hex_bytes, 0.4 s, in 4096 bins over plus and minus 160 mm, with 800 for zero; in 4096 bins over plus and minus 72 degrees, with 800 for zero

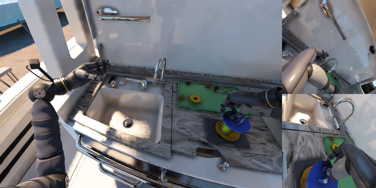R 354 425 299, 0 100 0, -61 1 79, 8, tips 15 31 125, 15 63 126, 7 44 67, -10 40 59, -22 41 54. L -145 286 410, 100 -7 2, 1 -7 -100, 96, tips 15 12 123, 21 -106 124, 4 -106 125, -13 -107 122, -28 -104 102. Base. Camera 543, 0 72 70, 100 0 0

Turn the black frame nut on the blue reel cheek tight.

8017FF800805806BC8FFF8148297FE8127C37ED80180E7E97F48167ED7FB8107E4800800800800800800000800800800800800800800800800800800800800800800800800800
